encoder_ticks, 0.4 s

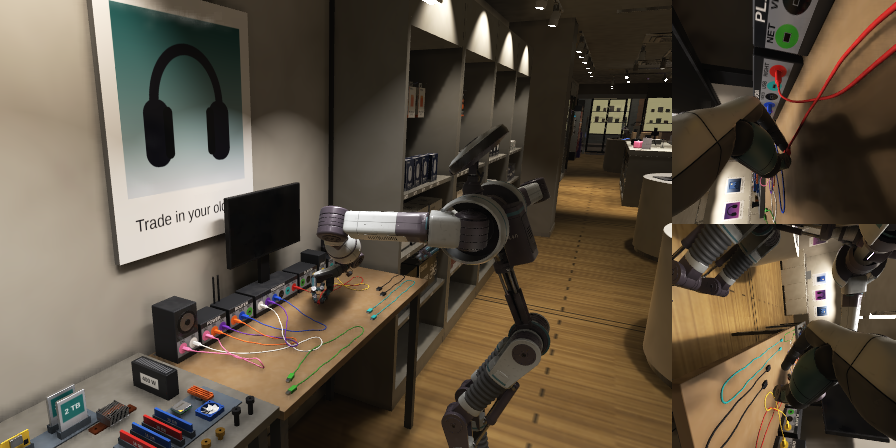R joints 98 104 -101 129 149 -47 -151, 418 -341 138, 61 44 -66, -50 86 12, 16, tips 21 33 153, 23 84 155, 9 54 92. L joints 113 17 -123 94 55 -112 94, 691 157 36, -25 70 -67, -89 -44 -12, 0, tips 19 -46 152, 24 -72 155, 9 -54 80. Torso joints 486. Base. Camera -318 1760 835, 49 -84 -24, -86 -50 1
3161,3236,901,3512,3740,1512,329,16,21,33,153,23,84,155,9,54,92,3329,2237,651,3123,2678,774,3118,0,19,-46,152,24,-72,155,9,-54,80,486,0,0,2048

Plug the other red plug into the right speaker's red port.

3159,3234,898,3511,3740,1514,328,16,21,32,153,23,84,155,9,54,93,3392,2182,642,3208,2620,822,3044,0,22,-52,151,26,-63,153,9,-56,78,487,0,0,2048
